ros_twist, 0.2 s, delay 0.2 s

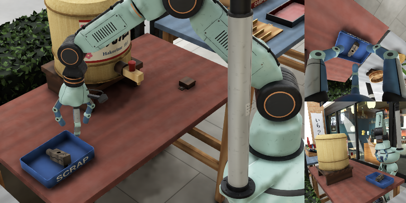R 391 409 180, -1 10 -99, -11 99 10, 64, tips 0 -40 146, 34 20 147, -35 20 147. Base. Camera -586 887 1048, 63 -50 -59, -63 -78 0

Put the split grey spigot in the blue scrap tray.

finished: true
